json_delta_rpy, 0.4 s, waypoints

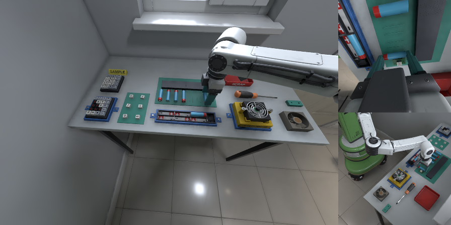R 871 109 28, -2 0 -100, 98 17 -2, 64. Base. Camera 509 209 429, 51 11 -85, 21 -98 0

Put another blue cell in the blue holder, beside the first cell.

{"arm": {"position": {"x": -4.5, "y": 1.1, "z": 19.1}, "rotation": {"roll": 0.0, "pitch": 0.0, "yaw": -3.5}, "grip": 0.62}, "base": {"forward": -0.1, "left": 0.0, "turn_left": 0.0}}
